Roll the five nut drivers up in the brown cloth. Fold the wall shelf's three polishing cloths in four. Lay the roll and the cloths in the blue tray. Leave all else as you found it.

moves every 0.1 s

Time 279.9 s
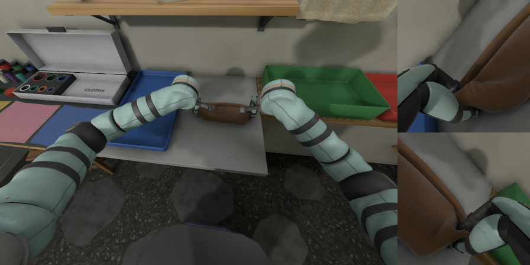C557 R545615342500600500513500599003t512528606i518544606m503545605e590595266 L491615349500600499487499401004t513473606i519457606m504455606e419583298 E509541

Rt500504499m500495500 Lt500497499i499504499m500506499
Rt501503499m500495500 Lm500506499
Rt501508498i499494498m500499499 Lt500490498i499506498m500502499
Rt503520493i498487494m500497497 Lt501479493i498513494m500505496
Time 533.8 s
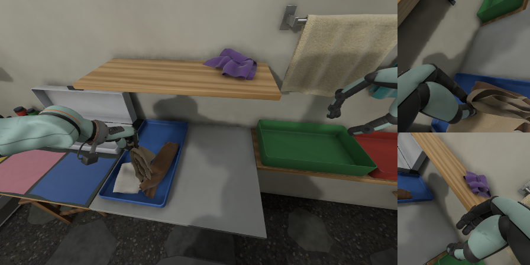C546 R557546296478597510466483593024t513521604i518558605m503558605e629540231 L441597325505600506438508422000t511469604i514458605m506462553e368540259 E509536

L484501513501485499500
L486502514502485500500
L487504516502485500500
L488507519502485500500
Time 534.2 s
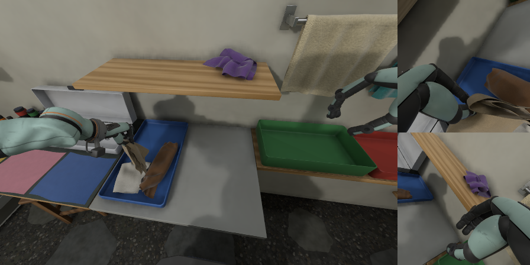C546 R557546296478597510466483593024t513521604i518558605m503558605e629540231 L435599332504599509458510410000t511469604i514458605m506462553e368542259 E509536

L489510522502486500500
L490511523502486500500
L492511522502486500500
L494510521502488500500
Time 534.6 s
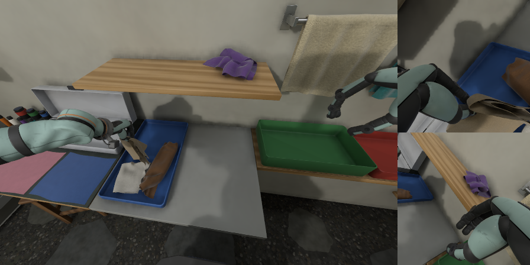C546 R557546296478597510467483593024t513521604i518558605m503558605e629540231 L431605343503599512478512403000t511469604i514458605m506462553e369552265 E509536

L496507517502491500500
L497505511501494500500
L499502505501497500500
hold
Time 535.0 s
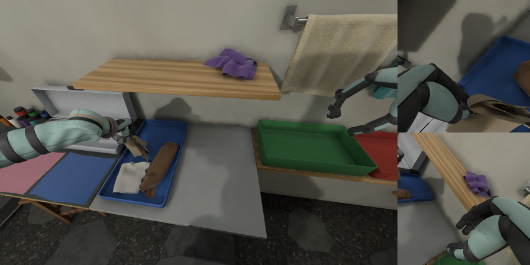C546 R557546296478597510466483593024t513521604i518558605m503558605e629540230 L430607347502599513485514402000t511469604i514458605m506462553e370558268 E509536

hold
hold
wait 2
L501498499
hold
